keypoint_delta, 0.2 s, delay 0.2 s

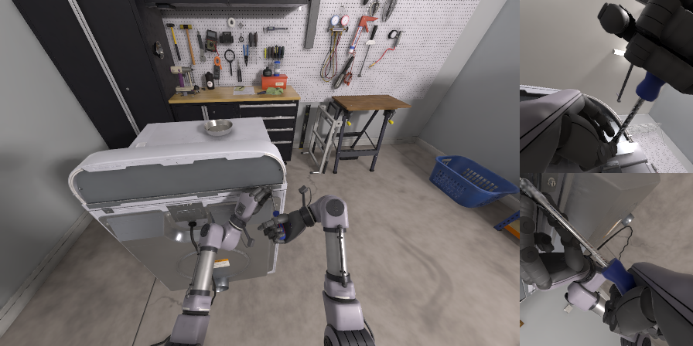R -3 474 303, -94 -23 -26, -25 97 4, 0, tips 16 59 110, 22 41 65, 5 39 67, -11 32 59, -26 32 57. L 31 482 453, 71 4 70, -3 100 -3, 3, tips 16 -39 123, 22 -62 125, 5 -53 125, -11 -37 59, -27 -36 54. Base. Head 0 40. Camera 1385, 0 65 76, 100 0 0

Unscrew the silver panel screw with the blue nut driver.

R500488510504492487495533496t484446511i500502494m500500490r499507505l499505501 L504498505502503499502494499t500499500i500499500m500494503r501501501l500501501
